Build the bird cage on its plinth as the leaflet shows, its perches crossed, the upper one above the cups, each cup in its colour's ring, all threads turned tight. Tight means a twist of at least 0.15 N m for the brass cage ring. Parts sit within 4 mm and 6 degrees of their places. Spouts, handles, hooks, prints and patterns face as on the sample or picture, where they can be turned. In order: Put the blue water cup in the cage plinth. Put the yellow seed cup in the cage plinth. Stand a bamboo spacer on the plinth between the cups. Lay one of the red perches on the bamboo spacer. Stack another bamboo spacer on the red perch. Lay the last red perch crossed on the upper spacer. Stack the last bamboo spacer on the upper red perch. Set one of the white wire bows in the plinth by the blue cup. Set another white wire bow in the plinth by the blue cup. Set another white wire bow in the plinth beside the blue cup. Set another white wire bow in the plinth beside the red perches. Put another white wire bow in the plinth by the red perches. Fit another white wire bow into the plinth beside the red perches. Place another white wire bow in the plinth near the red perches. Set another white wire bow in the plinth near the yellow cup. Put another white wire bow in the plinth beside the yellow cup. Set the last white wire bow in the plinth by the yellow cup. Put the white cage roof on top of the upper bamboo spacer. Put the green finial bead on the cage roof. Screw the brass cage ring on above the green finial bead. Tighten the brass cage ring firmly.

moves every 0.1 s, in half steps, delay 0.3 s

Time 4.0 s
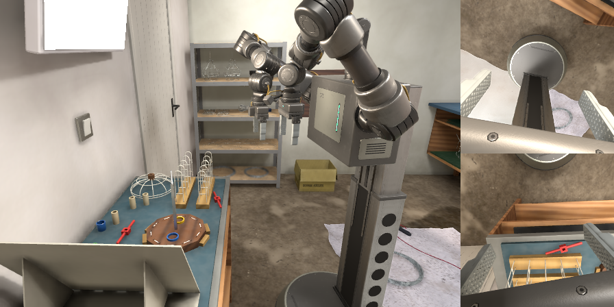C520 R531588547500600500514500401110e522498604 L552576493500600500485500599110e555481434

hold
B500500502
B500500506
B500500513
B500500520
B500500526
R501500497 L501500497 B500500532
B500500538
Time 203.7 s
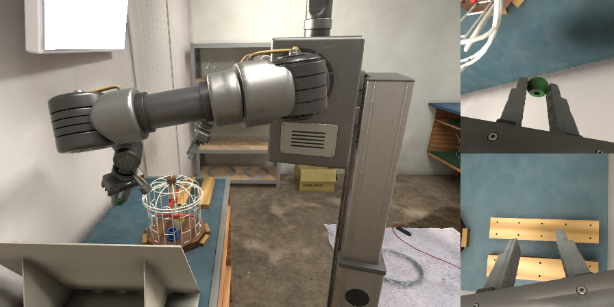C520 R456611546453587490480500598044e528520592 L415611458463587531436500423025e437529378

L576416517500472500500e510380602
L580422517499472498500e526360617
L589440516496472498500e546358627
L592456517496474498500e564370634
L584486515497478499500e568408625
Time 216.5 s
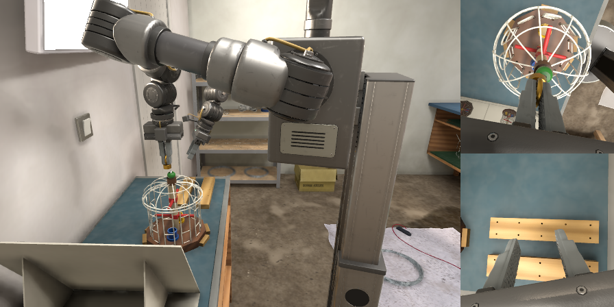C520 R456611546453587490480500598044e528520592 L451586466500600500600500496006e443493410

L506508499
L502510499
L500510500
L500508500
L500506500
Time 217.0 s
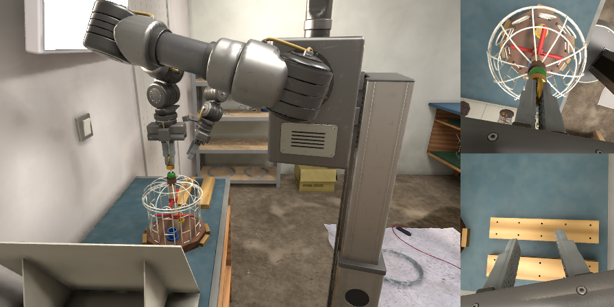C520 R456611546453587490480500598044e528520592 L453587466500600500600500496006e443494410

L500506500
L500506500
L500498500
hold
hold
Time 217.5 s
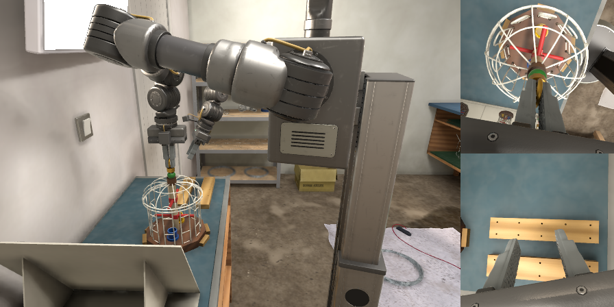C520 R456611546453587490480500598044e528520592 L453589466500600500600500496006e443495411

hold
hold
hold
L500500500498526501490
L500500500498556501500
L500500500500588500500
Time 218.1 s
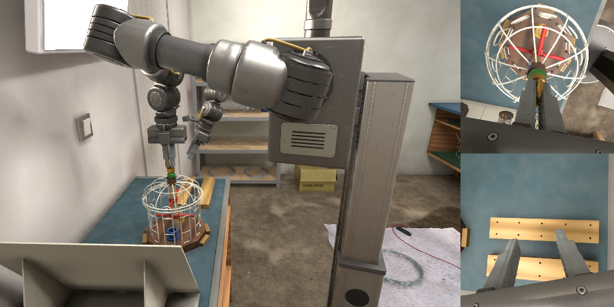C520 R456611546453587490480500598044e528520592 L453589466500600500600500496006e443495411

L500500500500606500500e509478507
L500500500500618500500
L500500500500622500500
L500500500500622500500
L500500500500622500500e512474509
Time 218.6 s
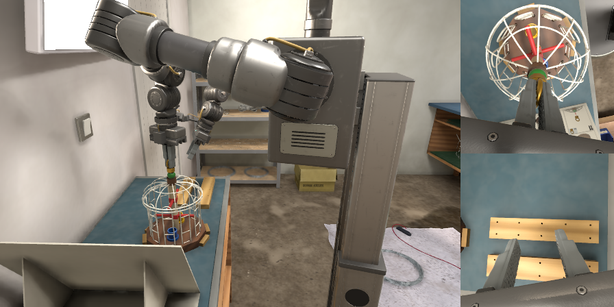C520 R456611546453587490480500598044e528520592 L453589466500600500572500431006e445491412

L500500500500622500500
L500500500500622500500
L500500500500622500500
L500500500500622500500e514474512
L500500500500620500500
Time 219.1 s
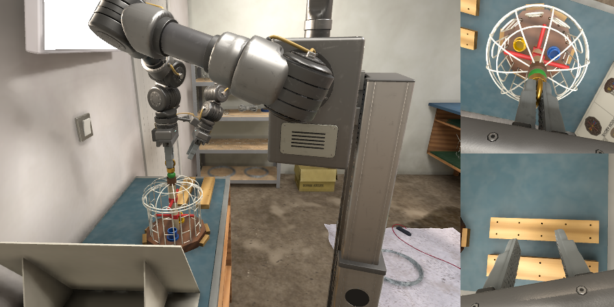C520 R456611546453587490480500598044e528520592 L453589466500600500478500402005e447486414

L500500500500622500500
L500500500500622500500
L500500500500622500500
L500500500500622500500e506492506
L500500500500622500500
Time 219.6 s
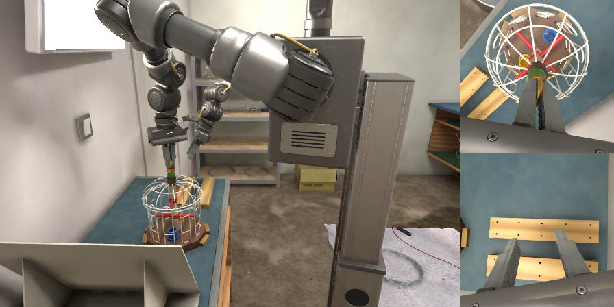C520 R456611546453587490480500598044e528520592 L453589466500600500405500468005e450481417

L500500500500622500500e500502500
L500500500500622500500
L500500500500622500500e499502498
L500500500500624500500e498504501
L500500500500622500500
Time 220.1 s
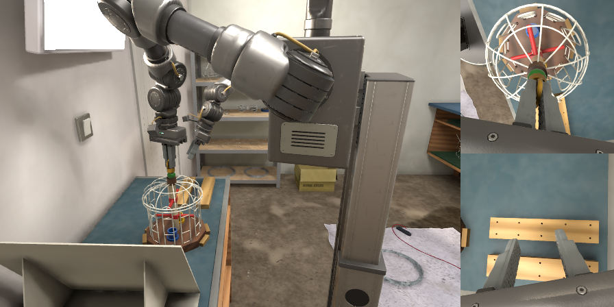C520 R456611546453587490480500598044e528520592 L453589466500600500424500565005e451479417

L500500500500618500500
L500500500500602500500
L500500500500580500500
L500500500500548500500
hold
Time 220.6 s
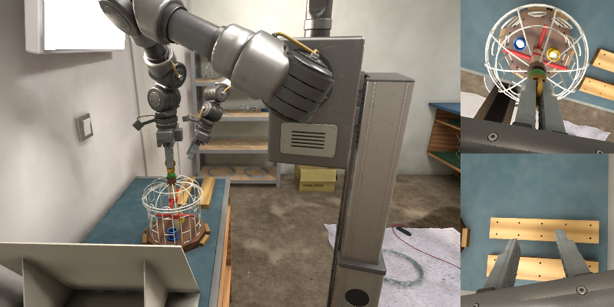C520 R456611546453587490480500598044e528520592 L453589466500600500512500599005e453478418

hold
hold
L500500500500500500539
hold
hold
hold
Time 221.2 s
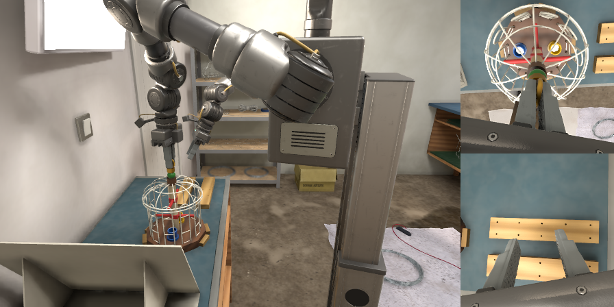C520 R456611546453587490480500598044e528520592 L453589466500600500533500595005e453477419

hold
hold
L500500500500486500500
L500500500500460500500
L500500500500428500500
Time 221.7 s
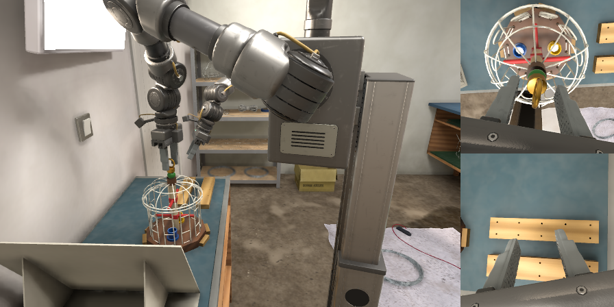C520 R456611546453587490480500598044e528520592 L453589466500600500533500594044e453477419

L500500500500400500500e490514492
L499500498500386500500
L502500499500380500500
L502500499500376500500
L500500500500376500500
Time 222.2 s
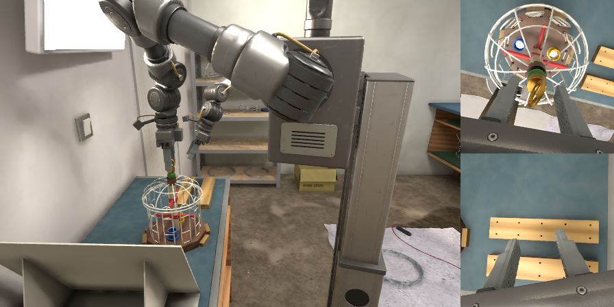C520 R456611546453587490480500598044e528520592 L453589466500600500481500598044e451480417

L500500500500376500500
L500500500500376500500e489518493
L502500499500376500500
L502500499500376500500
L502500499500378500500
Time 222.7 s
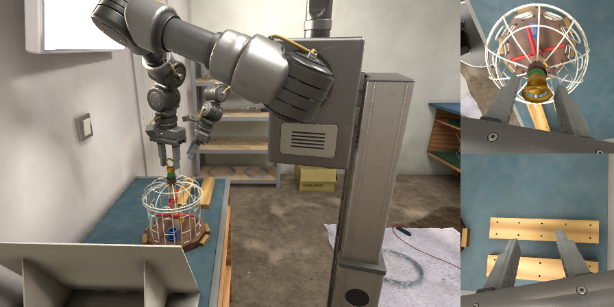C520 R456611546453587490480500598044e528520592 L453589466500600500406500533044e447486414

L500500500498376501500
L500500500500378500500e492520495
L500500500500376500500
L500500500500378500500
L500500500500376500500
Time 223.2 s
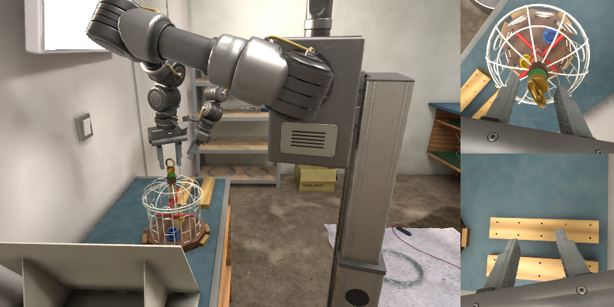C520 R456611546453587490480500598044e528520592 L453589466500600500424500435044e445491412

L500500500500376500500e495522499
L500500500500378500500
L500500500500378500500e502498503
L500500500500378500500
L500498500500378500500e501498502
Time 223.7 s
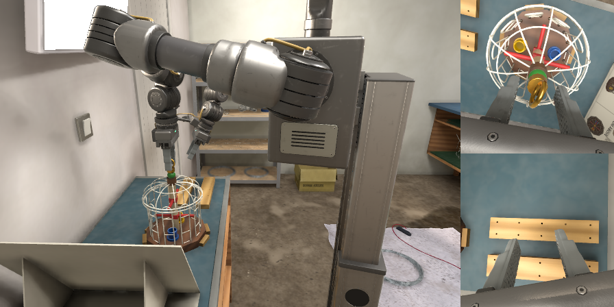C520 R456611546453587490480500598044e528520592 L453589466500600500518500402044e443497410

L502500499500376500500e501498502
L499498498500378500500e502496503
L501500497500378500500
L500500500500378500500e501498502
L500500500500376500500e502498503
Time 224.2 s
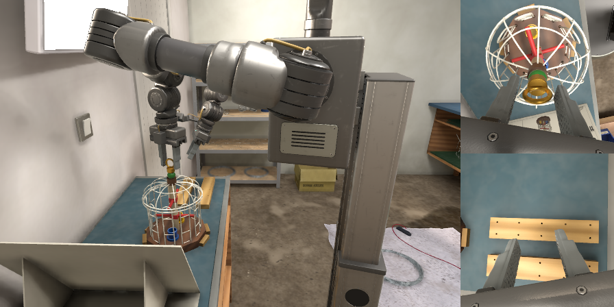C520 R456611546453587490480500598044e528520592 L453589466500600500594500466044e443496411

L500498500500388500500
L502500499500406500500
L500500500500436500500
L499500498500468500500
hold
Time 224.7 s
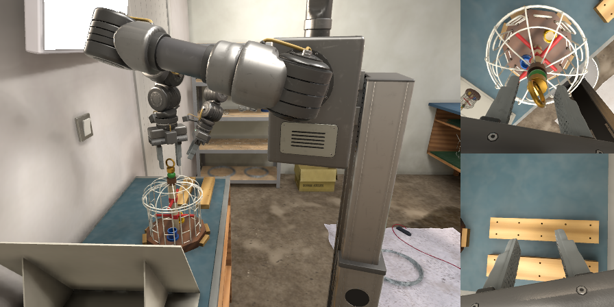C520 R456611546453587490480500598044e528520592 L453589466500600500580500560044e442498410

hold
L503500501500500500500
Le501496502
hold
hold
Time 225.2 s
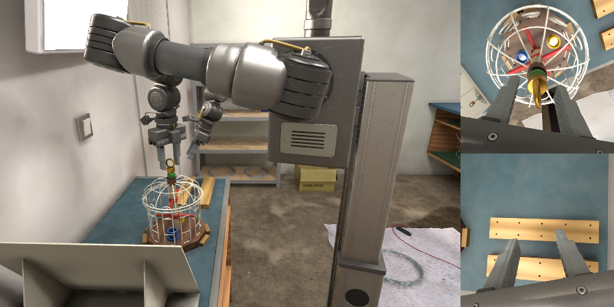C520 R456611546453587490480500598044e528520592 L453589466500600500566500575044e442499410

L500500500500500500460
L500500500500500500460
L500500500500500500460
L500500500500500500460
hold
hold
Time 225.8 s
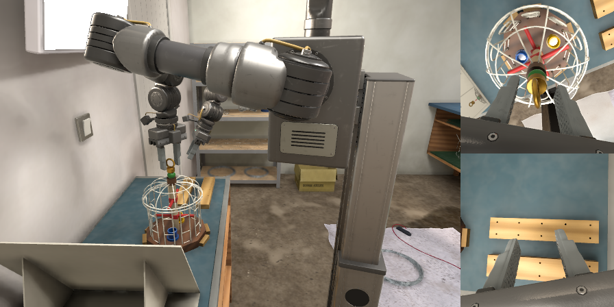C520 R456611546453587490480500598044e528520592 L453589466500600500566500576034e442498411

hold
hold
L502498499500504500500
L502498499500526500500
L502498499500556500500
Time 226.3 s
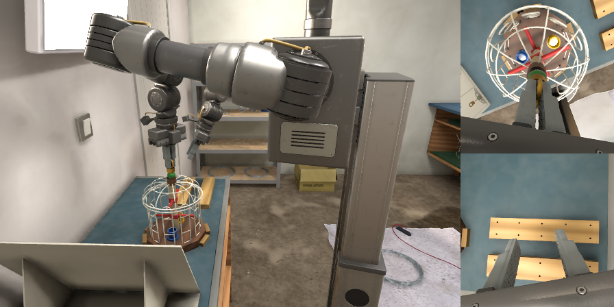C520 R456611546453587490480500598044e528520592 L453589466500600500566500576005e442498410

L502498499500588500500e507478503
L502500499500608500500
L502500499500618500500
L502500499500622500500
L502500499500624500500e510476508
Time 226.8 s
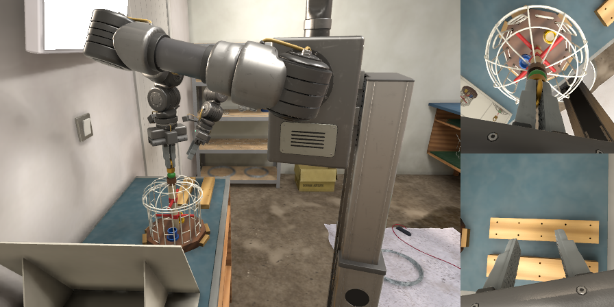C520 R456611546453587490480500598044e528520592 L453589466500600500595500532005e443495411

L500500500500624500500
L500500500500624500500
L500500500500622500500e512474509
L500500500500622500500
L500500500500624500500
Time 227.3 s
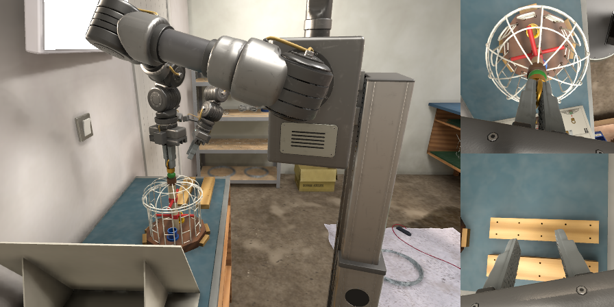C520 R456611546453587490480500598044e528520592 L453589466500600500576500435005e445490412

L500500500500624500500
L500500500500624500500e513474511
L500500500500622500500
L498500501500622500500
L498500501500624500500
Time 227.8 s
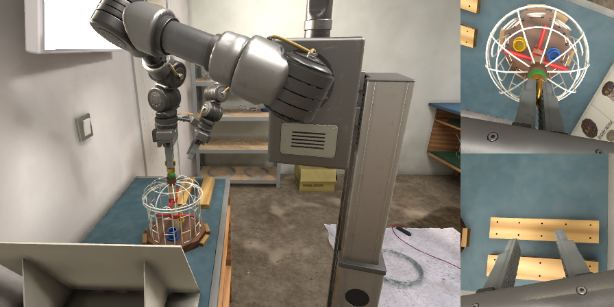C520 R456611546453587490480500598044e528520592 L453589466500600500482500402005e448485415

L498500501500622500500e517476513
L498500501500624500500e509488507
L499500503500624500500
L501500502500622500500e497504499
L501500502500624500500
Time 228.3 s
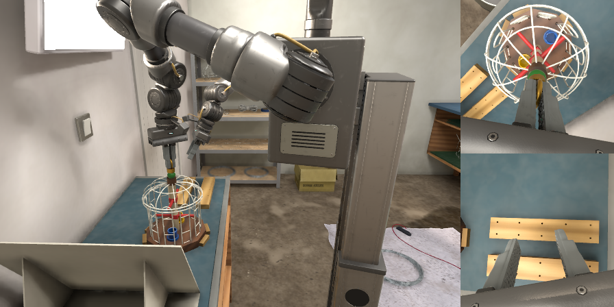C520 R456611546453587490480500598044e528520592 L453590466500600500406500465005e451480417

L501500502500622500500e500500500
L501500502500622500500e499502498
L501500502500624500500
L501500502500624500500e497504499
L501500502500624500500
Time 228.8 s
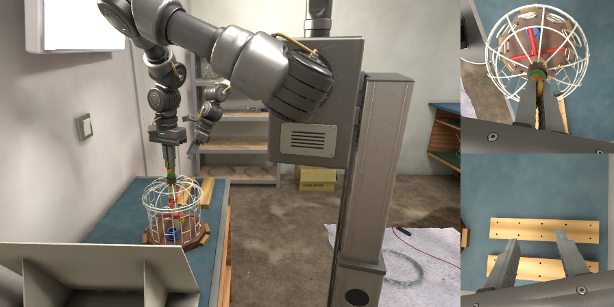C520 R456611546453587490480500598044e528520592 L453590466500600500422500563005e451480417

L501500502500620500500
L503500501500604500500
L503500501500582500500
L503498501500548500500
hold
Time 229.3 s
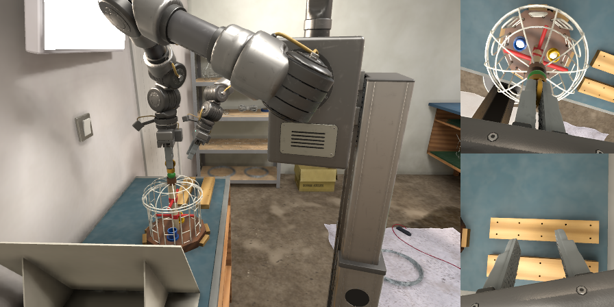C520 R456611546453587490480500598044e528520592 L453590466500600500511500599005e452478419

hold
hold
L502498499500500500539
hold
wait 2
L500500500
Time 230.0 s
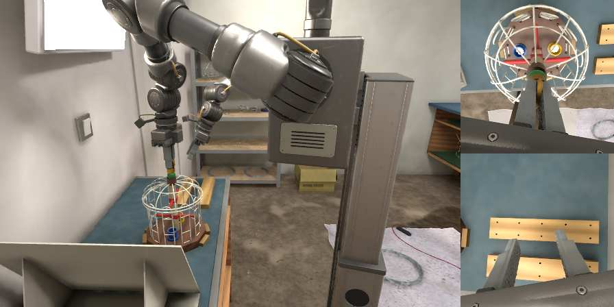C520 R456611546453588490480500598044e528520592 L453590466500600500532500595005e453477419

hold
hold
hold
L500500500500486500500
L502500499500460500500
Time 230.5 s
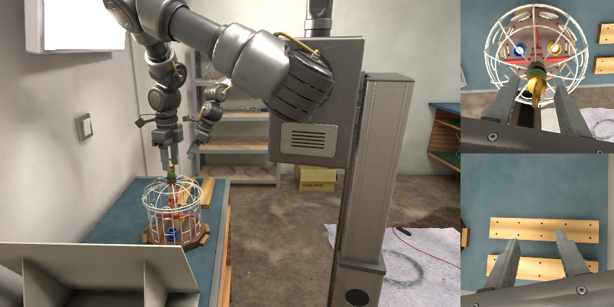C520 R456611546453587490480500598044e528520592 L453589466500600500532500595044e453477419

L500500500500428500500
L500500500500400500500
L499500498500384500500
L499500498500378500500
L500500500500376500500
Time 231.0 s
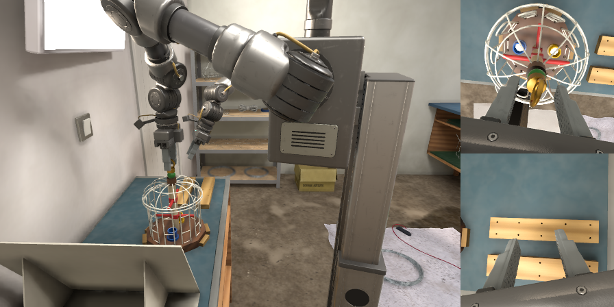C520 R456611546453587490480500598044e528520592 L453589466500600500499500600044e451480418

L500500500500376500500e489516490
L502500499500378500500
L502498499500378500500
L502500499500378500500
L500500500500376500500
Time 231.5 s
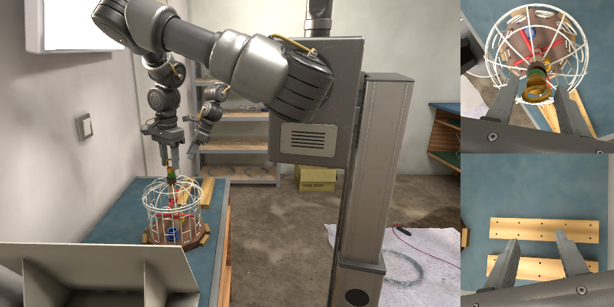C520 R456611546453587490480500598044e528520592 L453590466500600500414500551044e448485415

L500500500500378500500
L500500500500378500500e492520495
L500500500500376500500
L500500500498376501500
L502500499500376500500
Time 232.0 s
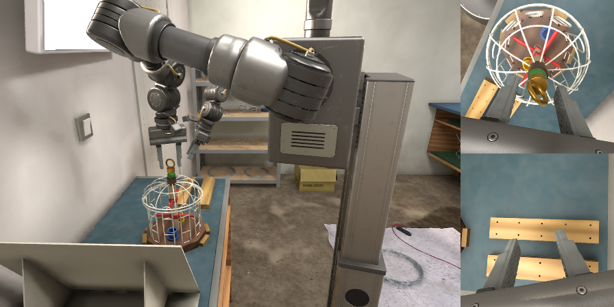C520 R456611546453587490480500598044e528520592 L453589466500600500412500452044e445491412

L500500500500376500500
L500500500500378500500e495520499
L500500500498376501500e501496502
L502500499498378501500e502494503
L502500499500378500500
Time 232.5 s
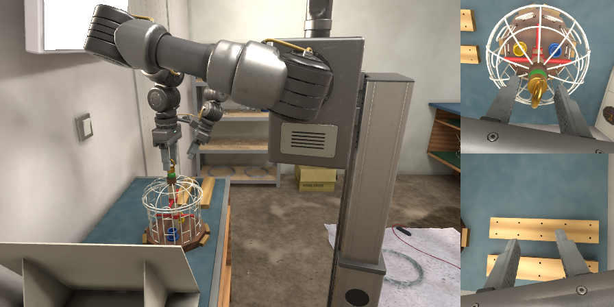C520 R456611546453587490480500598044e528520592 L453589466500600500498500400044e443497410

L502500499500378500500e499500498
L499500498500376500500e502496503
L497498499500376500500
L500500500500376500500e500500500
L500500500500376500500e502494499
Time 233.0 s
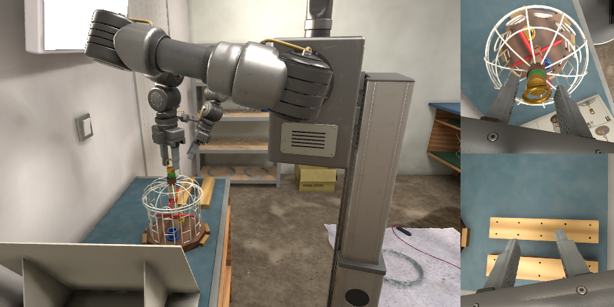C520 R456611546453587490480500598044e528520592 L453590466500600500585500447044e443496411

L500498500500376500500
L502500499500388500500
L502500499500406500500
L499500498500436500500
L500500500500468500500
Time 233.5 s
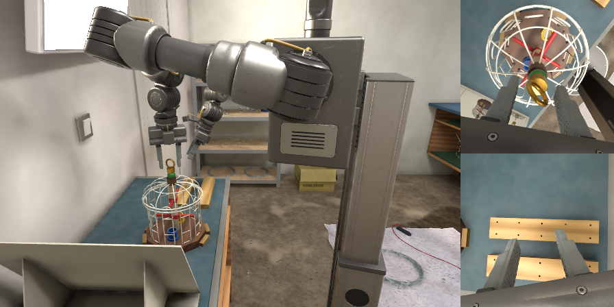C520 R456611546453587490480500598044e528520592 L453589466500600500588500547044e442498410

L500500500500490500500
hold
hold
L502500499500500500460
L501500497500500500460
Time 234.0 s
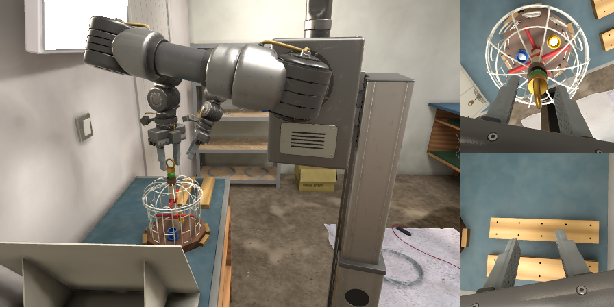C520 R456611546453587490480500598044e528520592 L453589466500600500564500576044e442500410

L500500500500500500460
L500500500500502500469
hold
hold
L502500499500504500500
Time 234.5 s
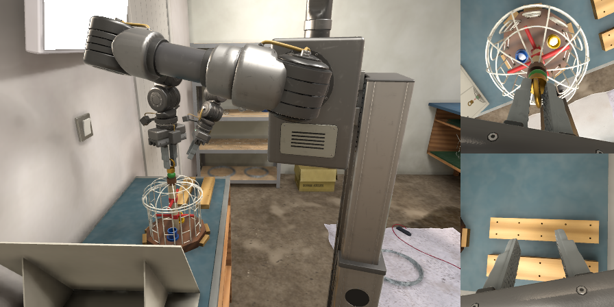C520 R456611546453587490480500598044e528520592 L453589466500600500565500576005e442500410

L502500499500526500500e503486501
L502500499500554500500
L502500499500586500500
L502500499500608500500
L500500500500620500500
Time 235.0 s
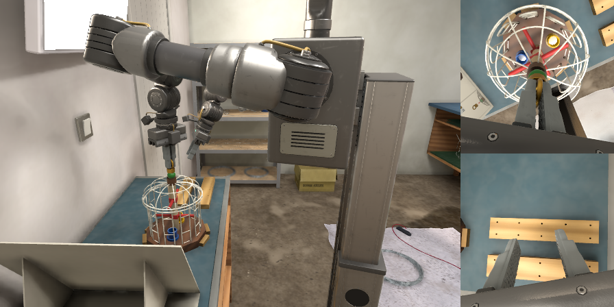C520 R456611546453587490480500598044e528520592 L453589466500600500577500564006e442498410

L500500500500622500500e509474507
L500500500500624500500
L500500500500624500500
L500500500500622500500
L500500500500622500500e511472507
